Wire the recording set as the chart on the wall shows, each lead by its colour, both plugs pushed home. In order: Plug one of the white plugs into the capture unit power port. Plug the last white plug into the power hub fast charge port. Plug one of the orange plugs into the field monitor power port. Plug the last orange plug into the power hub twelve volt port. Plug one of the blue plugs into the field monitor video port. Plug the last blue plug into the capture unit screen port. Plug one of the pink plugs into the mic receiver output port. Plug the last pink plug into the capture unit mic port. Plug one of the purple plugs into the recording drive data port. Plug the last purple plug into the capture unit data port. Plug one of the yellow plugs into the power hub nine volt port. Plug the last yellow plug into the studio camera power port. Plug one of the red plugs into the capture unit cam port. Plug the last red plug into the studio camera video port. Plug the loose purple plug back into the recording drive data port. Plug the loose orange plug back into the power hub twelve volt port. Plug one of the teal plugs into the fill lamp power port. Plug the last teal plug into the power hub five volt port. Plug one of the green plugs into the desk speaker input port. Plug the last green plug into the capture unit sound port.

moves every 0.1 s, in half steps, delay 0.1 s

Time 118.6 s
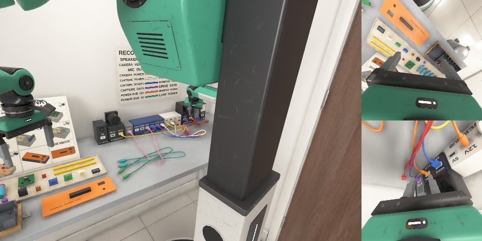C522 R529616561507587549401499516035e581564458 L397587378500600500463500407110e389510288

R588502554500520500500e517484533
R578508549502518499500
R555520534502514499500
R531530518500510500500
R514520507500506500500
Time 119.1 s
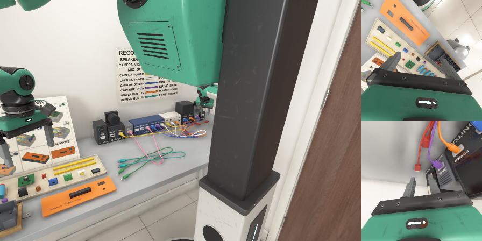C522 R549620573515587548405499532035e584560465 L397587378500600500463500407110e389510288

hold
hold
hold
hold
R489512481500502500485
R479528466500504500500
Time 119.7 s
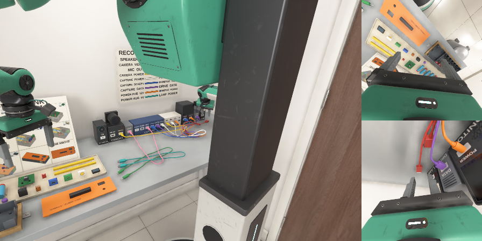C522 R549622574516587547406499533035e583560466 L397587378500600500463500407110e389510288

R483546470500506500500
R493554485500506500500
R498548494
R502536499
R503520497
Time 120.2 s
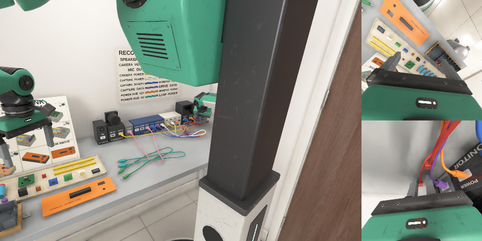C522 R546634569518587546407500537020e577563462 L397587378500600500463500407110e389510288

hold
R502504499
R502504499500500500481
hold
hold
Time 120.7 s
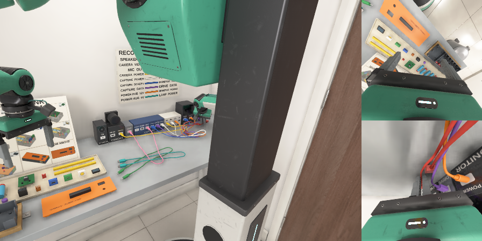C522 R546635568518587547407499537002e577564462 L397587378500600500463500407110e389510288

hold
hold
hold
R503502497
R511496488500504500500
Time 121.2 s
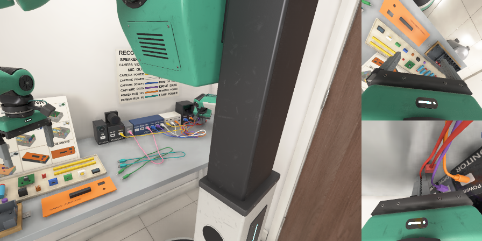C522 R546635568518587547407499537002e577564462 L397587378500600500463500407110e389510288

R522490473500510500500
R531488466500522500500
R534490463500530500500
R536496462500534500500
R535498465500534500500e495506478
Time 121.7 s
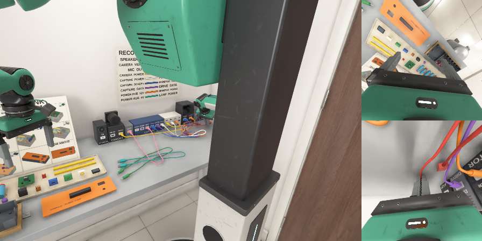C522 R553633560526587542415499553002e578565456 L397587378500600500463500407110e389510288

R537498463499536498500
R537498463500534497500
R536500462500534500500
R534502460500534500500
R533502461500536500500
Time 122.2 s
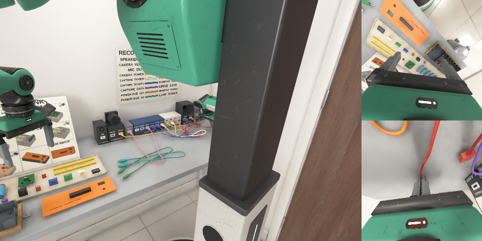C522 R563633550538587531437499578002e576567449 L397587378500600500463500407110e389510288

R533504461500534500500
R536502462499534498500
R534502460499534498500
R533502464500532500500
R528504468500528500514e497502490
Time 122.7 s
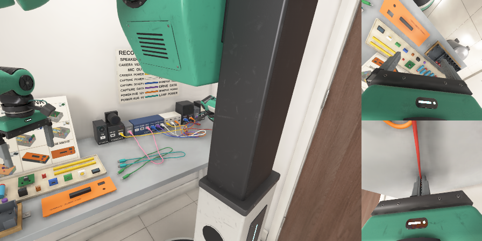C522 R571634540546587517466500594002e572569443 L397587378500600500463500407110e389510288

R518502482502516499500
hold
hold
R500494500
R500470500
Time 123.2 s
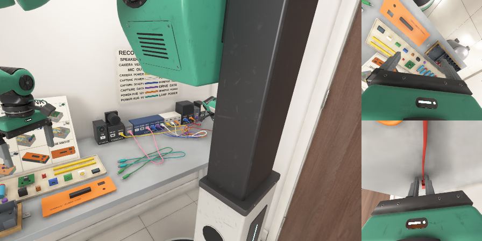C522 R574635537548587513475499597016e572570441 L397587378500600500463500407110e389510288

R498444501500498500514
R490436506507488502500
R478442514514476504500
R461462522516468507500
R448480534518468509500e518496493
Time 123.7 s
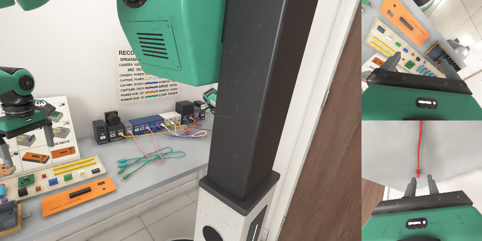C522 R570621539544586525464492593030e575569437 L397587378500600500463500407110e389510288

R442494536518468509500
R440500538516468510500
R442502536515468511500
R442500536515468511500
R445500534513470512500
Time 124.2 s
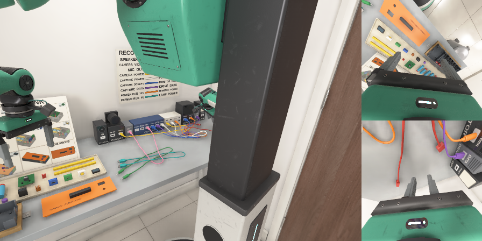C522 R554620549525584549439475575030e578568437 L397587378500600500463500407110e389510288

R451500529513474512500e514494514
R472500516508484509500
hold
hold
R502498499500500500500
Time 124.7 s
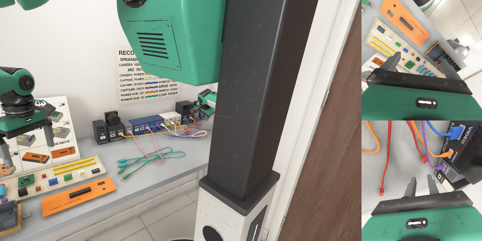C522 R545620554511581557430465563030e581567439 L397587378500600500463500407110e389509288

R499498498499498498485
R487500490494492492500
R473500481487486485500
R466498476483484480500
R465498475485482479500
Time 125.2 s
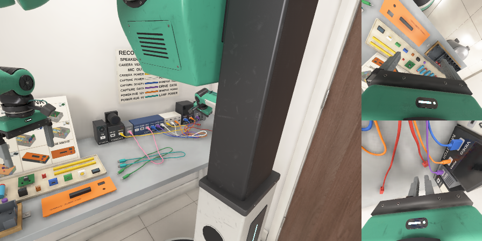C522 R541620551514584553423475559015e580567441 L397587378500600500463500407110e389510288

R466504476485482479500
R468514480485482479500
R475528490489486483500
R486540496492490488500
R493538498
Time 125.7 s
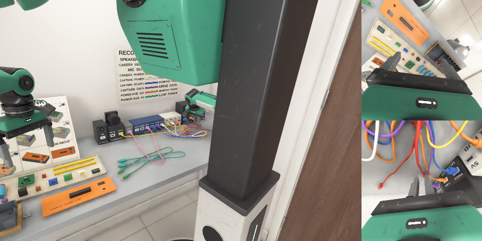C522 R533624547522587545413497548015e576568446 L397587378500600500463500407110e389510288

R500530497499498498500
R500516497
hold
hold
R503498500500500500485
hold
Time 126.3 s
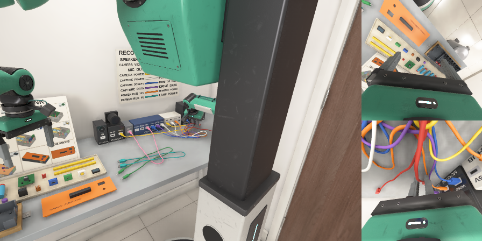C522 R532630546523587544412500547015e574568447 L397587378500600500463500407110e389509288

hold
R502500499
Re505500506
hold
R504498499500502500500
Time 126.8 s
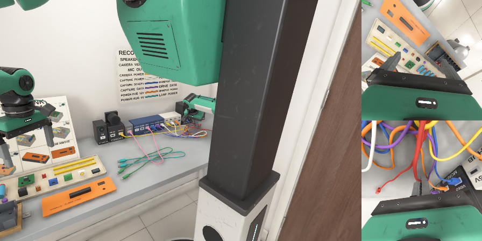C522 R532630546523587544412500547003e574568448 L397587378500600500463500407110e389510288

R514496488500508500500
R524492482500516500500
R532492486500528500500
R536496493500536500500
R535502501500538500500
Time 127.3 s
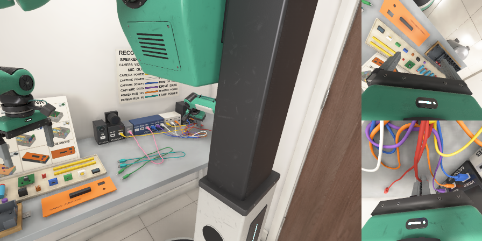C522 R536629544528587541418500558003e574569445 L397587378500600500463500407110e389510288

R529508507500536500500
R513516502500524500500
R496524493500510500515
R495516494502502499513
hold
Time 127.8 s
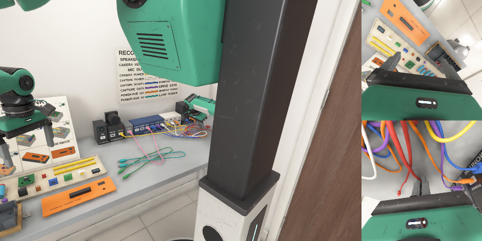C522 R541632544538587532436500577003e566570446 L397587378500600500463500407110e389510288

hold
hold
hold
hold
hold
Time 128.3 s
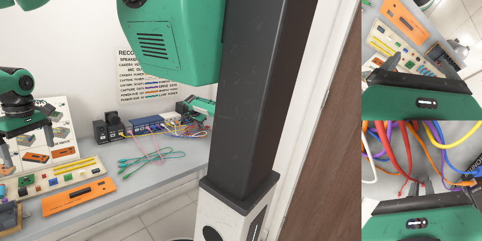C522 R541633544538587533436500577016e566570446 L397587378500600500463500407110e389510288

R502496499
R503474500
R505452503
R523448517e520494514
R542458530498500501518e526490525
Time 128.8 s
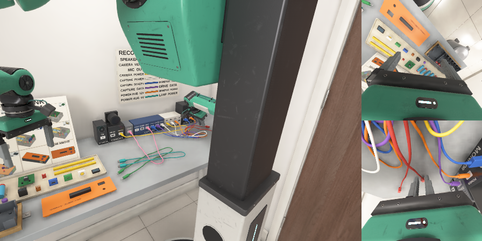C522 R541626544538587533436499576016e567570446 L397587378500600500463500407110e389510288

R545474535e522490526
R540490532
R524496519
hold
hold
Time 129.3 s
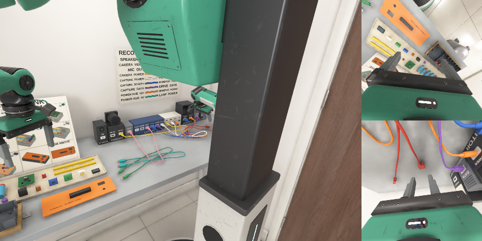C522 R551622552538587532435500576034e573568451 L397587378500600500463500407110e389510288

hold
hold
hold
R501518502492492509500
R504536505483484520500
R505540503478482524500
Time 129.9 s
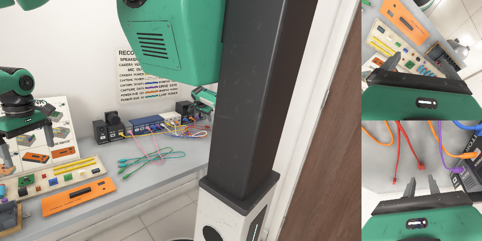C522 R550623552534589531434500575034e573568451 L397587378500600500463500407110e389510288

R503538503480482523500
R501536502488488513500
R503532500
R502518499
hold
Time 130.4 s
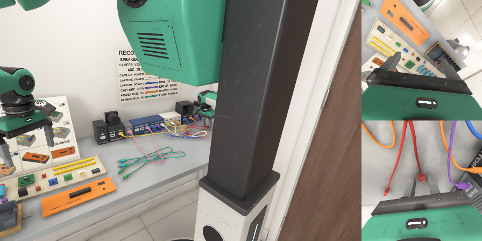C522 R551634553518596521425500566034e575566455 L397587378500600500463500407110e389510288

hold
R502498499500500500466
hold
hold
hold
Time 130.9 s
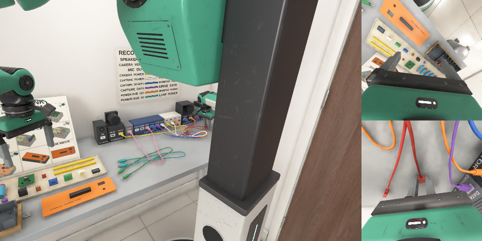C522 R551635553518596521425500566019e575566455 L397587378500600500463500407110e389510288

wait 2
R500482500
R497462497
R489442491500490500500
R479432484502480499500e528496489
R454440474505472496500
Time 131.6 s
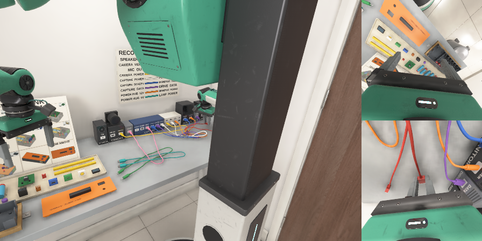C522 R549627552517596522423499564019e576566454 L397587378500600500463500407110e389510288

R432460463505466496500
R417480458506464498500
R414492455506464498500
R414498455504466499500
R414498455504466499500
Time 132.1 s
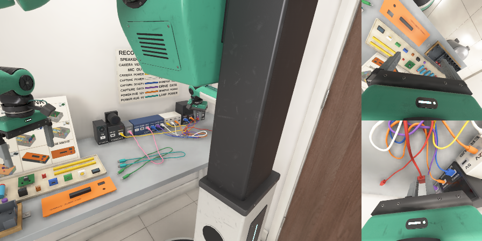C522 R531617542512594532407500537019e579567449 L397587378500600500463500407110e389510288

R414498455506466500500e494502492
R414498455506464500500
R414498455506464500500
R414498455506466500500
R414498455507466502500
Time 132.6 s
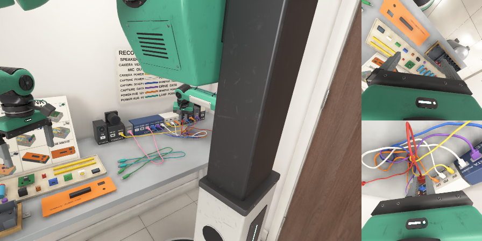C522 R507617529502592539400500504019e576568446 L397587378500600500463500407110e389510288

R414498455507466502500
R416498454507464502500
R416498454507464502500e481502508
R414498455505466503500e476502512
R416500456505466503500
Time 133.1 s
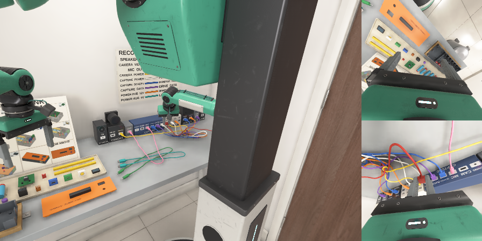C522 R483617516487589543404500471019e571569446 L397587378500600500463500407110e389510288

R414504458504466505500
R416512464504466505500
R433526483503474503500
R451538505503484503500
R470536515501492502500
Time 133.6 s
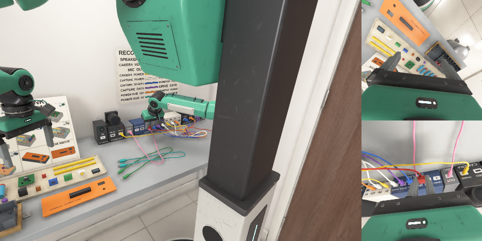C522 R460620507473587541417500444019e562570449 L396587378500600500463500407110e389510288

R486528512
R495512507
R501502502
hold
hold
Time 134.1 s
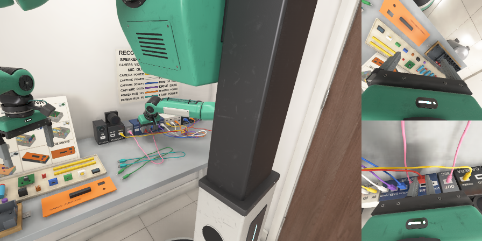C522 R455627509471586541419500441019e557570451 L396587378500600500463500407110e389509288

R498498507
R495498512
R495498512
R495498510
R495498510
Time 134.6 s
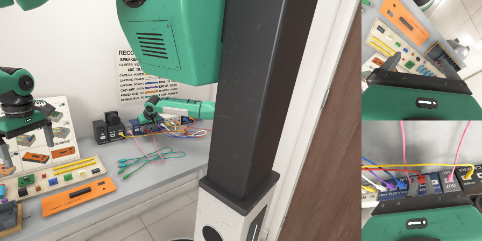C522 R454627511471587541419500441019e556569452 L396587378500600500463500407110e389509288

R497498508
R498500507
hold
hold
hold
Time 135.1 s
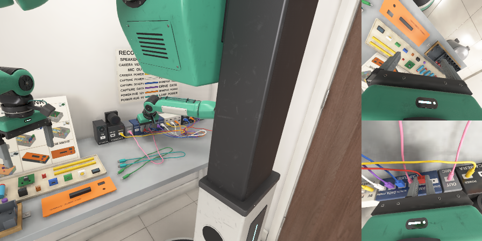C522 R453626513471587540419500441019e555569453 L397587378500600500463500407110e389510288

hold
R497500508
R493500514
R491500518
R490500519
hold
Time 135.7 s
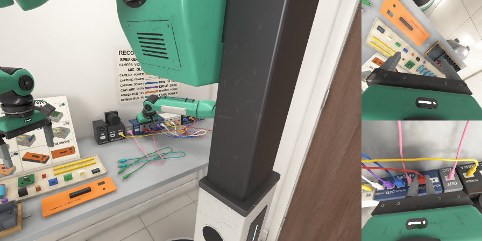C522 R452626514471587540419500441019e553569454 L397587378500600500463500407110e389510288

hold
hold
R495500510
R500498506503500503515
R500498503503500503507
R503494500
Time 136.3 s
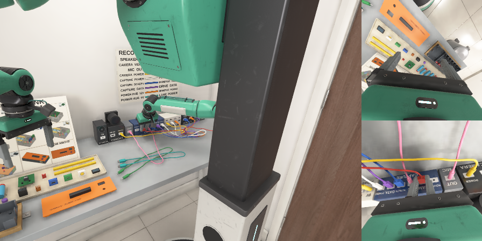C522 R452626514471587540419500441019e553569454 L397587378500600500463500407110e389510288

R507476496
R516454491501502502500
R542444491500512500500e533500493
R562456499500522500508
R573476511500530500500
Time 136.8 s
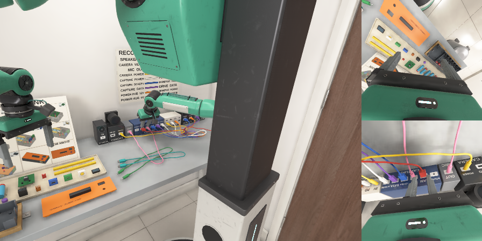C522 R456619513472587542417500444026e558569453 L396587378500600500463500407110e389509288

R578492518500536500500
R579498519500538500500
R581500518500538500500
R582500519500538500500
R582500519502536499500
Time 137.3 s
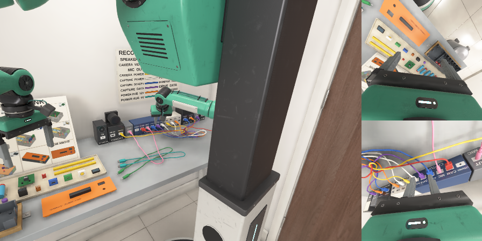C522 R477616517486587548403499474034e566570444 L396587378500600500463500407110e389510288

R581500518502536499500e517500480
R582500517500538500500e516500481
R582498519500538500500e511500482
R582500519502538499500
R581500518502538499500
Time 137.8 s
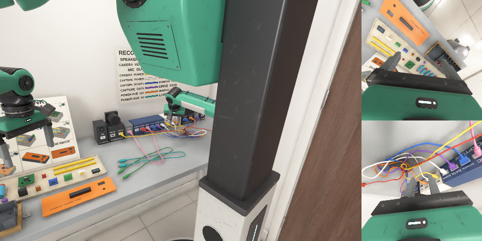C522 R499616522504587550400499510034e572570438 L397587378500600500463500407110e389510288

R581500518500536500500
R580500516500536500500
R578500515499536498500
R580498516499536498500e503500497
R581498518500538500500e504500502
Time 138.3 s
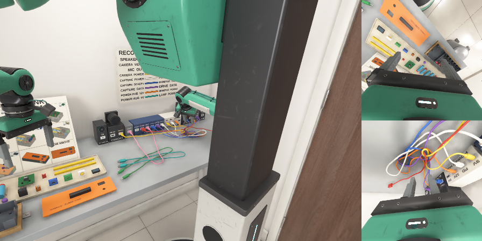C522 R521616527521587545410500543034e573570434 L397587378500600500463500407110e389510288

R582500517502538499500
R581500515502536499500
R581500515500536500500
R580500516500538500500
R577500516500538500500
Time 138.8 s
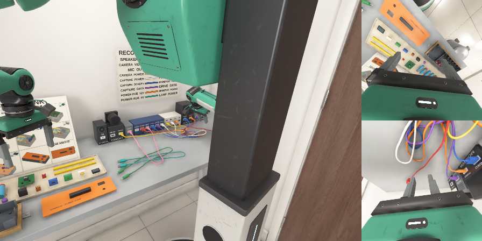C522 R543616532535587535431499572034e573570433 L397587378500600500463500407110e389510288

R578500515500536500500e500498518
R580498513500536500500e503498521
R581500515500538500500e498498525
R580504516502538499500
R575508515500536497500
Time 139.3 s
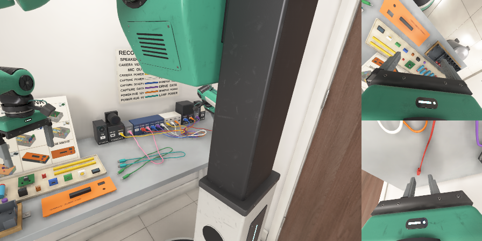C522 R565617536545587520460500592034e573570438 L397587378500600500463500407110e389510288

R555520509499530498500
R532530504500524500500
R516522500500514500500
hold
hold
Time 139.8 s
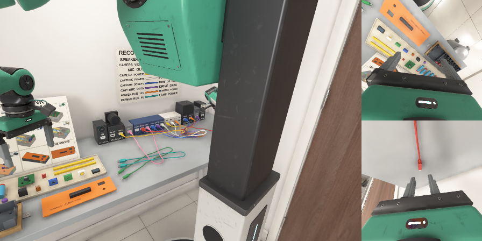C522 R577622539549587507485500599034e570570444 L397587378500600500463500407110e389510288

hold
R504522505500514500500
R508542509500526500500
R505544506500520500500
R503536503501510502500
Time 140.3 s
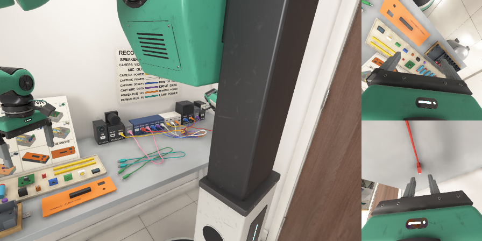C522 R578627540550587502495500600034e566569447 L397587378500600500463500407110e389510288

R502520506
R502504514
R501498520
R501496520
R500480506
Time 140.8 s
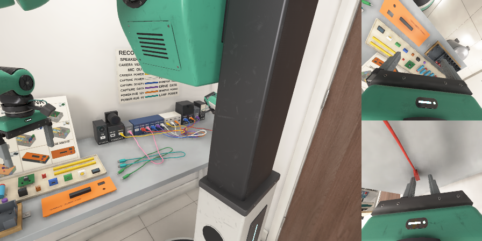C522 R578632543549587500500500600034e564569452 L397587378500600500463500407110e389510288

R495460494e509502492
R492454488
R492458488
R494476492
hold
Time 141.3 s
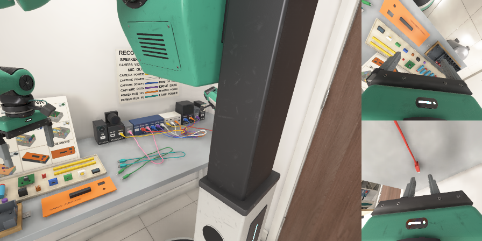C522 R576623543549587501500500600034e565569450 L397587378500600500463500407110e389510288

R500500500499500498500
hold
R502504499500498500492
R499524493500494500500
R495548488500490500500
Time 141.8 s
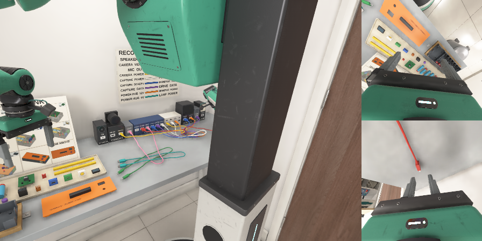C522 R576622542550587501499500600028e565569450 L397587378500600500463500407110e389510288

R497552490501490502500
R500542494501494502500
R502524499
R500506500500498500500
hold
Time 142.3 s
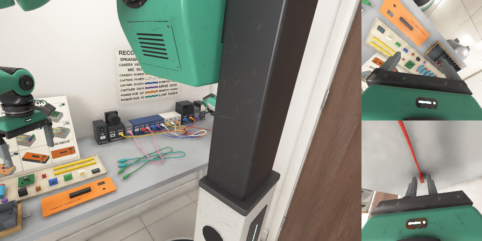C522 R575633541549587504493500600026e565570448 L397587378500600500463500407110e389510288

R502498499500500500474
R502500499
hold
hold
R502498499503500500500
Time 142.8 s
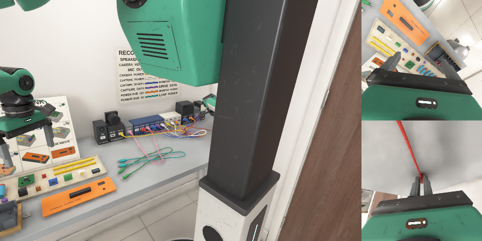C522 R575633541549587504492500600010e565570448 L397587378500600500463500407110e389510288

R502494499511500501500
R502492499523500502500
R502492499531500502500
R503492497535500501500
R500494497535500501500
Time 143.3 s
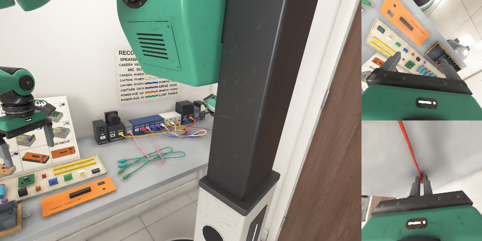C522 R575632541548586517492485599010e566571441 L397587378500600500463500407110e389510288

R502494499535500501500e514500449
R502494499535500501500
R502496499535498501500
R500500497535498501500
R502502499537500503500
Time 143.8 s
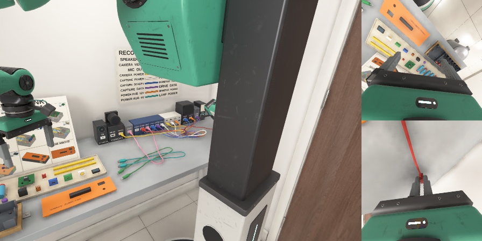C522 R575631540547576544493453588010e569571426 L397587378500600500463500407110e389510288

R503504497537500503500
R500506497533500501500
R500504497521500500500
R502500499507500499514
R503498500500500500509
